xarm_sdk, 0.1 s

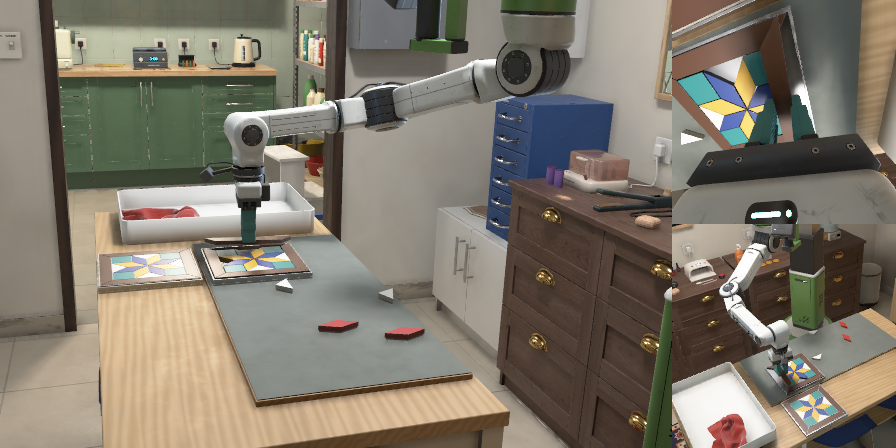R 790 335 62, 0 0 -100, 81 -59 0, 23. Base. Camera -450 1380 565, 66 -70 -28, -72 -69 2
arm.set_servo_cartesian([789.8, 335.5, 61.7, -179.9, -0.1, 53.7])
arm.set_gripper_position(209)
base.move(0.0, 0.0, 0.0)

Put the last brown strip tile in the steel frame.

arm.set_servo_cartesian([805.0, 325.7, 55.6, -179.9, -0.1, 59.2])
arm.set_gripper_position(175)
